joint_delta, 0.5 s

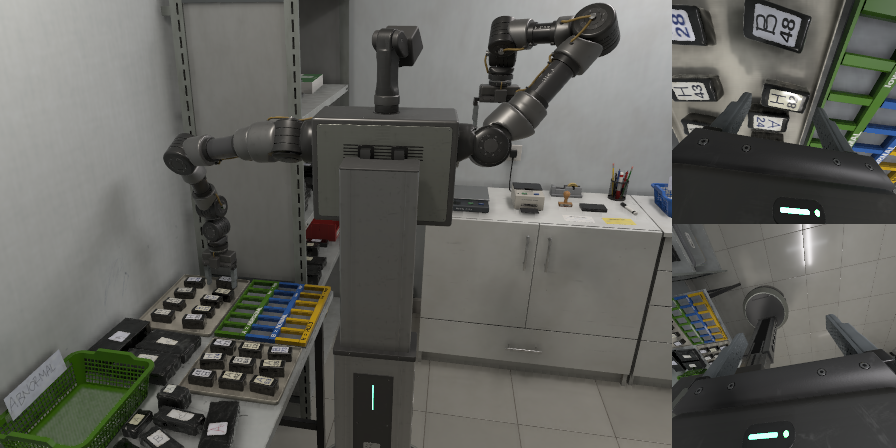R joints -17 137 55 132 -73 50 170, 339 -307 1389, 0 0 -100, 0 -100 0, 110. L joints 61 74 -124 90 -28 -8 -83, 280 583 822, 0 0 -100, -12 -99 0, 86. Torso joints 905. Base. Camera -1336 -99 1729, 91 15 -37, 16 -99 -1

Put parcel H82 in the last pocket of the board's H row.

L496499500503504497501500 B500500500
